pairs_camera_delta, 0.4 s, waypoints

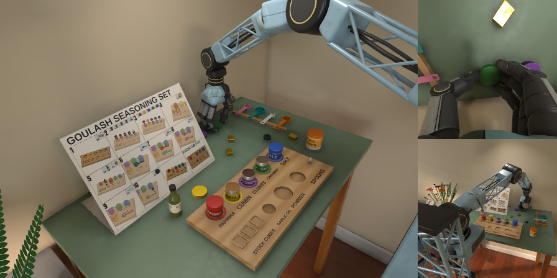R 35 -72 1246, 4 81 58, -80 37 -47, 43, tips 0 -28 174, 30 25 176, 0 38 178, -30 25 176. Camera 686, -5 -82 -58

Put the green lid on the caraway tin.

position x=+22 y=+0 z=-63 rotation rx=+0.5 ry=+7.5 rz=+5.1 grip=-15 thumb thumb_x=+0 thumb_y=-1 thumb_z=+1 index index_x=+0 index_y=+4 index_z=+1 middle middle_x=+0 middle_y=-10 middle_z=-2 ring ring_x=+0 ring_y=+4 ring_z=+1
